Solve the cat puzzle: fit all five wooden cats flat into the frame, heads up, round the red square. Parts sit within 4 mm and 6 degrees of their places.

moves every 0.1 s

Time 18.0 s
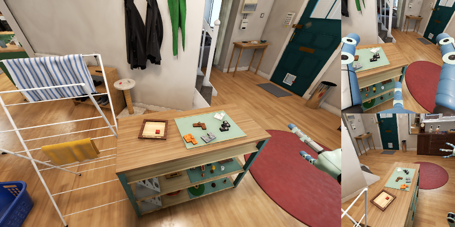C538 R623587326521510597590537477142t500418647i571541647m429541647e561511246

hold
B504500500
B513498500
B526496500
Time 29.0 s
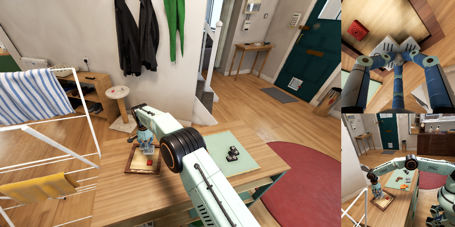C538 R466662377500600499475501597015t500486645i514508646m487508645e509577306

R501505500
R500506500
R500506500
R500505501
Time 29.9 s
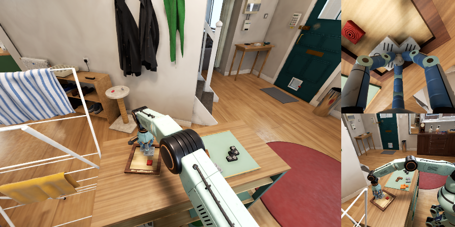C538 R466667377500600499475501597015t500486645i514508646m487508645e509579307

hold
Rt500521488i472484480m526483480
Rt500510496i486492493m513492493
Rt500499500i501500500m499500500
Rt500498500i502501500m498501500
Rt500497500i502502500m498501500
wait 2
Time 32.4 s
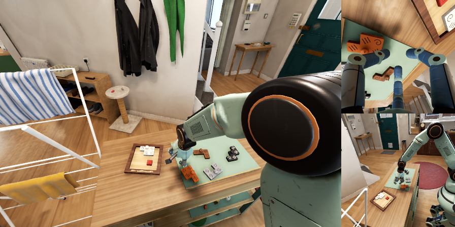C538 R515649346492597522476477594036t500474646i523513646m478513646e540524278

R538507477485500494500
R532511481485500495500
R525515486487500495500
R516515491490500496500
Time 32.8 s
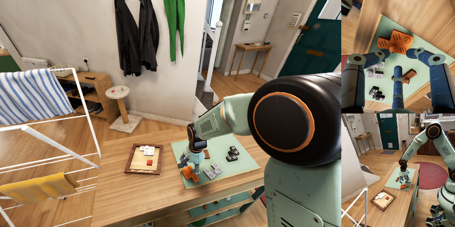C538 R527653339498600505475495597036t500474646i523513646m478513646e544525280

R508514495
R503510498
R501504499499500500500
hold
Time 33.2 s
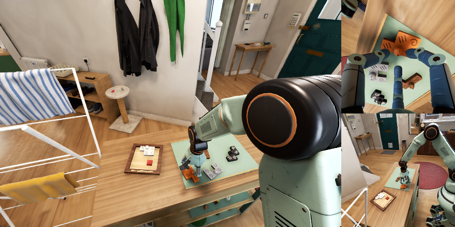C538 R529657337500600500475500597036t500474646i523513646m478513646e544528283

hold
R502507502
R503514503500500499500
R502518502
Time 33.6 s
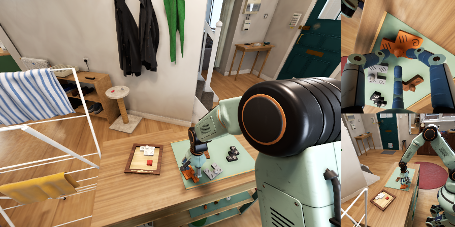C538 R530661338500600500475500597036t500474646i523513646m478513646e543529285

R501520501t500504500i496498500m503498500
R500516500
R500511500t500504500
R500506500t500504500i496498500m503498500
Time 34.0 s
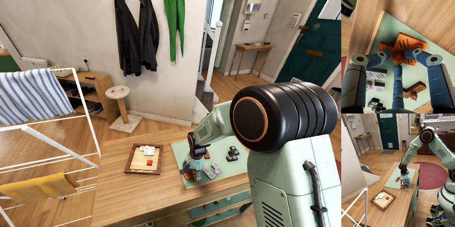C538 R530667338501600500475500597028t500478646i519511646m481511646e542533290

Rt500504500m503498500
Rt500504500i496498500m503498500
Rt500504500i496498500m503498500
Rt500504500i496498500m503498500
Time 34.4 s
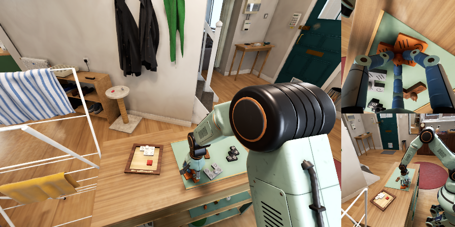C538 R530667338500600500475500597019t500483646i515509647m484509646e542533290

Rt500504500i501500500m504498500
Rt500501500i499499499m501500500
Rt500510495i486492492m512493493
R500498500t500517490i476486485m521488486
R500490500t500518490i476486485m522487485
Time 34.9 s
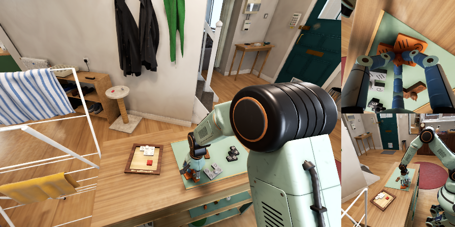C538 R530667338501600500475500597016t500485646i514508646m486508646e542533290

R498481500500499500500i478487486
R490471502500491500500t500516491
R481465505500482500500
R473472507500474500500m521488487
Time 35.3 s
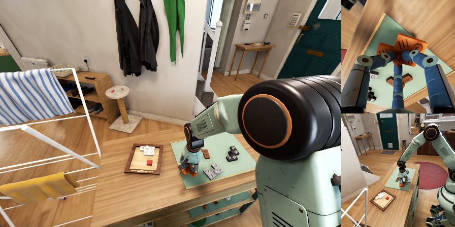C538 R525654339500600500457500590015t500485646i514508646m486508645e542528283

R468482507499470500500
R465490508499468500500t500519489i475486483m524486484
R465494508500467501500t500521488i472484480m526485481
R466497507500467501500t500523486i470482477m529483478
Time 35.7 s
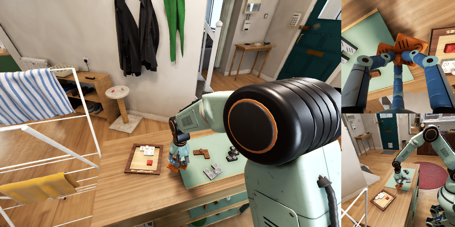C538 R510649343500600500420500560015t500485646i513508646m486508645e537529283

R466499507500468500500
R465500508500468500500
R465500508500468501500i470483477
R467500508500468501500
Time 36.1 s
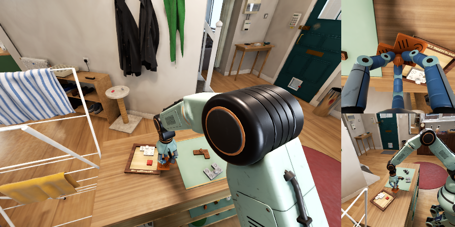C538 R497649345500600500402500522015t500485646i513508646m486508645e530533286

R466500508500467501500
R465500507500467500500
R466500507500468500500
R466500508500468501500
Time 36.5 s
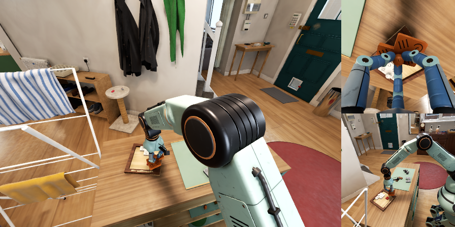C538 R482649349501600499404500473015t500485645i513508646m486508645e522539289

R466500508500468501500
R467501507500468501500
R466502507500467501500
R466503508501468501500
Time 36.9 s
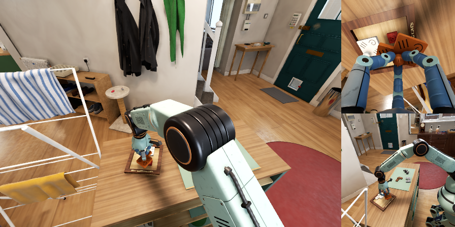C538 R465650353500600499433499426015t500485645i513508646m486508645e514547292

R465504508501468500500
R468506507500470500500
R471510506500472501500
R479517504500480501500
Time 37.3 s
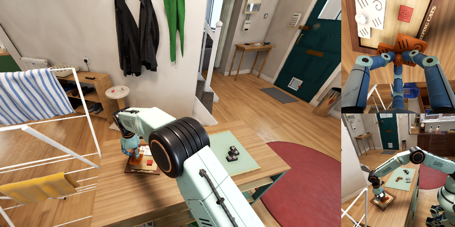C538 R452653355500600499470499405015t500485645i513508646m486508645e506558294

R488523502501488501500
R495521501t500521487i473484480m526485481
R499515501500499500500t500517490i477486485m522488485
R500507500500500500500t500516491i479487486m521488487
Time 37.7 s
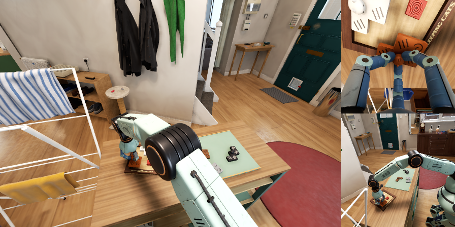C538 R450660356500600499477499403015t500485645i514508646m486508645e502564296

hold
R500500500
hold
hold
R500502500500502499500
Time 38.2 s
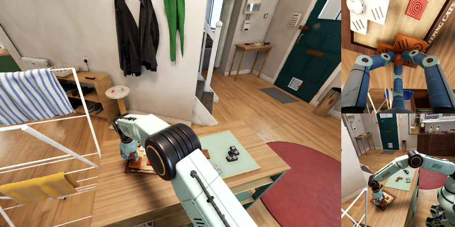C538 R450661356499600500477499403015t500485645i514508646m486508645e502564296

R500504501500503498500
R500506501499503499500
R500506500
R501506500
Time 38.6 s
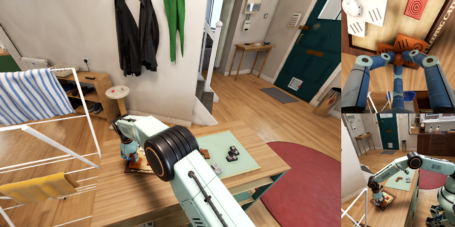C538 R450664356501600499473499404015t500485645i514508646m486508645e502567297

R500505500
R499505500
R499505499
R500504499
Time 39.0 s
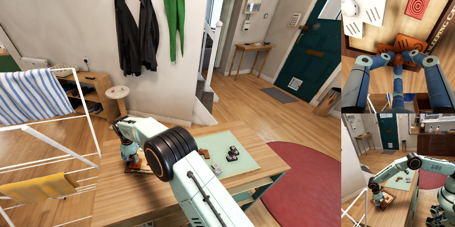C538 R449666356501600499473499404015t500485645i514508646m486508645e501568297

R500503500
hold
R500501500
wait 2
Rt500509495i487493493m512493493
Rt500501500i499499500m501499500
Rt500498500i502501500m498501500
Rt500497500i503502500m498502500
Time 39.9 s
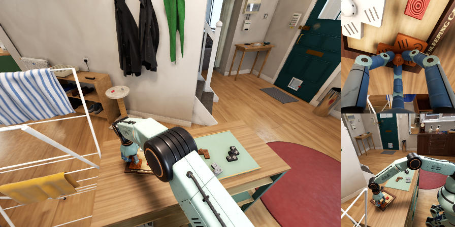C538 R449667356501600499473499404019t500483646i515509646m485508646e501568297

hold
Rm499501500
R500496500t500493500i505503500m494503500
R500486500t500491501m494503501
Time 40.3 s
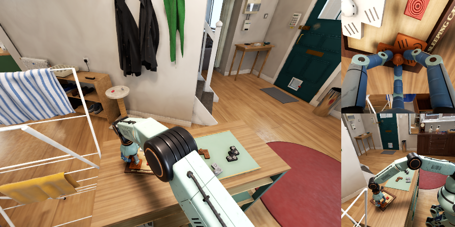C538 R450666356501600499473499404028t500478646i519511646m481511646e501568297

R504474500502500501500t500494501i505503501
R513465498506501504500
R524465495509502507500m499501500
R533474493512503509500
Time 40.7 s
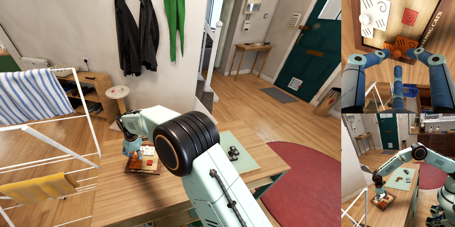C538 R455653355495600507471505404036t500474647i522513647m478513647e509552292

R539485492514504510500
R545491491515505510500
R550494490514505509500
R553498490511505506500
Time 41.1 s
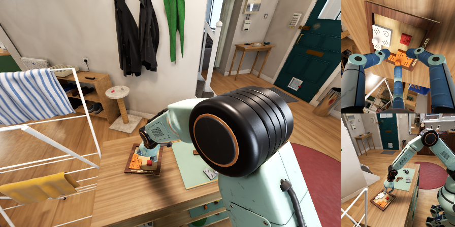C538 R476648352481593531462522410036t500474647i522513647m478513646e524532282

R554500490507505503500
R553500490503505500500
R553500491501506498500
R553500492500506497500
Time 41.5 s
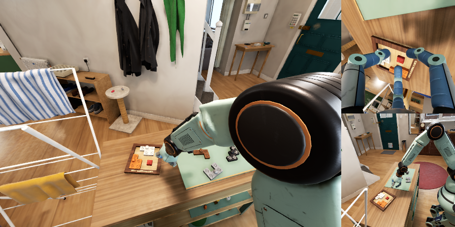C538 R497648348482591537455526414036t500474647i522513647m478513646e535525276

R554500492499506497500
R554500492499506497500
R555500492498506496500
R555499492496506496500
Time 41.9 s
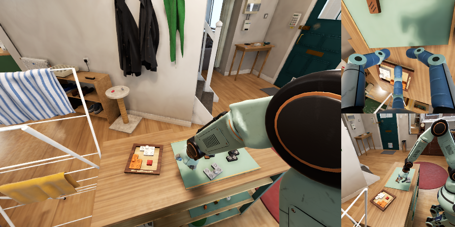C538 R520648345489592537449527418036t500474647i522513647m478513646e544521272

R554499493493506495500
R553500494488506495500
R552503494484505495500
R548506495483505496500
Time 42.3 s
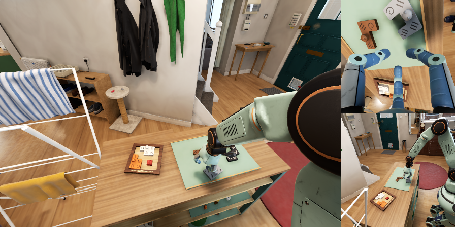C538 R543649341497597523444518419036t500474647i523513647m478513646e551520272

R542509496484504497500
R534513497485503498500
R524515498489502499500
R514515499494502499500
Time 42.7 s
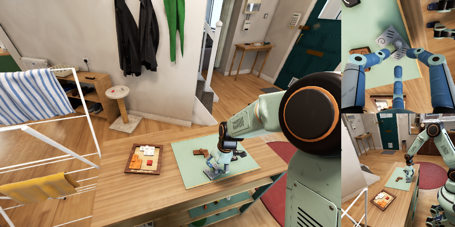C539 R559654338500600502440502420036t500474647i523513647m478513646e555525280

R506511499497501499500
hold
R500501500500500500500
hold
hold
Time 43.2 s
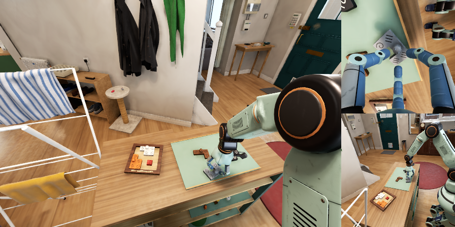C538 R560657338500600500439500420036t500474647i523513647m478513646e556527283

R500507501
R501514502
R501519502500500501500
R501520502t500505500i495497500m504498500
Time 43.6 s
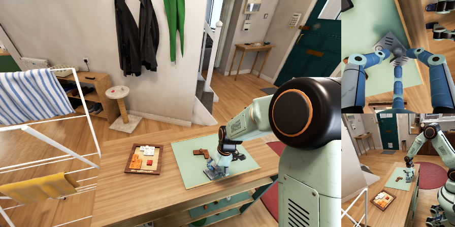C538 R560662339500600500439500420036t500474647i523513647m478513646e556530287

R501516501
R500511500t500505500i495497500m504498500
R500506500t500505500i495497500m504498500
Rt500505500i495497500m504498500
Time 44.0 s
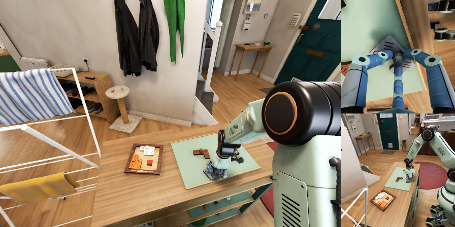C538 R560667339500600500439500420025t500480647i517510647m482511646e557533290

R500500500t500505500i495497499m504497500
Rt500505500i499499499m504497500
Rt500501500i498499499m500499500
Rt500510494i486492492m512493493
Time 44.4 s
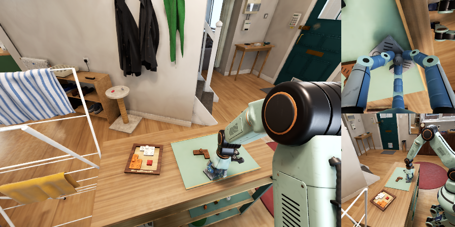C538 R560667339500600500439500420019t500483647i515509647m484509647e557533290

Rt500518490i476486485m521488486
Rt500519490i476486484m523487485
R500498500
R500490500
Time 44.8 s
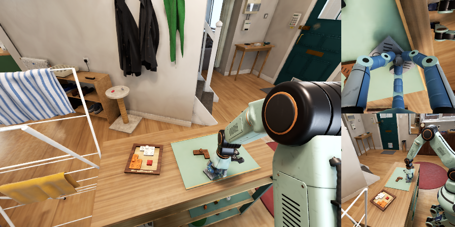C538 R560667339500600500439500420015t500485646i513508646m486508646e557533290

R498480500
R488469501500502500500
R476464502500505500500
R463470503500508500500t500518490i476485484m523487485
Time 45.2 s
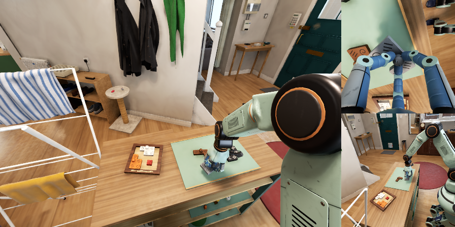C538 R555655340500600501437500423015t500485646i513508646m486508646e554527282

R454482504499510500500t500521488i473484481m526485482
R448491505499511500500t500523486i470482478m529484479
R447496505500511500500t500524485i469482476m530483477
R446499504500511501500
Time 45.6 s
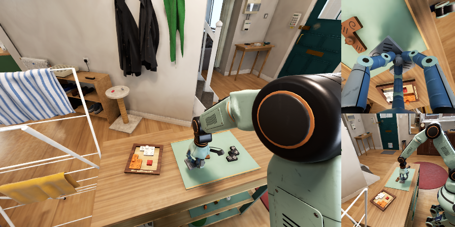C538 R531649342501600500424501435015t500486646i513508646m486508646e546526281

R446500504500511501500
R447500505500511501500
R445500505500511501500
R447500505500511501500
